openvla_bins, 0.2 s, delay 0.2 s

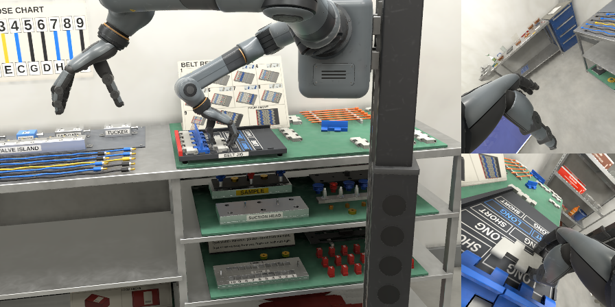R -32 -37 1872, 3 94 33, 99 -7 11, 33, tips 17 23 123, 26 72 124, 6 72 124, -14 67 121. L -294 -105 1152, 3 95 31, 98 -10 19, 96, tips 17 13 122, 29 -106 123, 6 -107 125, -18 -107 121. Base. Camera 598, -3 -95 -31

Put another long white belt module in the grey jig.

128 128 128 128 128 128 103 128 126 128 128 129 128 128 130 128 128 130 128 128 128 128 128 128 128 255 128 128 128 128 128 128 128 128 128 128 128 128 128 128 128
